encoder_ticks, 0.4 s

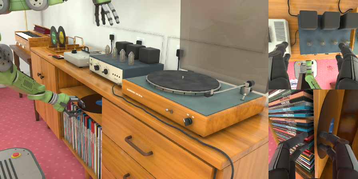R joints -42 -23 30 47 88 40 -84, 451 -55 -8, 84 0 -55, 55 0 84, 28, tips 18 -21 147, 18 24 147, -18 24 147, -18 -21 147. L joints -26 34 52 42 121 147 -124, 614 -65 449, 23 -12 -97, -4 -99 11, 126, tips 18 74 147, 18 -74 147, -18 -74 147, -18 74 147. Torso joints 614. Camera -17 -1142 520, 58 75 -33, 80 -60 5
1569,1782,2391,2587,3044,2508,1094,28,18,-21,147,18,24,147,-18,24,147,-18,-21,147,1751,2431,2638,2520,3427,3717,632,126,18,74,147,18,-74,147,-18,-74,147,-18,74,147,614

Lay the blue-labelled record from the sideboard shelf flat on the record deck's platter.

1543,1747,2414,2607,3061,2533,1077,24,18,-21,147,18,19,146,-18,18,146,-18,-21,147,1751,2432,2638,2520,3427,3717,632,126,18,74,147,18,-74,147,-18,-74,147,-18,74,147,614
